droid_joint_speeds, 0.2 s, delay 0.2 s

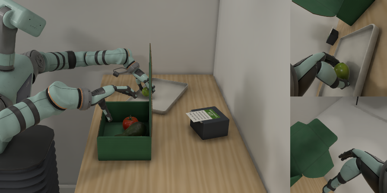R joints 13 104 20 131 70 -34 62, 502 -241 1120, 58 27 -76, 69 33 65, 81, tips 13 -10 103, 18 89 104, 3 90 105. L joints 35 72 -12 99 98 -61 -13, 586 364 890, 32 7 -95, -69 71 -17, 42, tips 13 -10 105, 18 -65 105, 4 -63 105. Torso joints 169. Base. Camera 571 -1232 1627, 0 90 -43, 100 0 0

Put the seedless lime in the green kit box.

[0.00, 0.00, -0.01, 0.00, 0.00, 0.01, 0.00, 0.00, 0.000, 0.000, 0.000, 0.000, 0.000, 0.000, 0.000, 0.000, 0.000, 0.31, 0.22, -0.04, 0.23, 0.36, -0.32, 0.18, 0.68, -0.005, 0.000, 0.001, 0.000, 0.000, 0.000, 0.000, 0.000, 0.000, 0.000, 0.000, 0.000, 0.00]
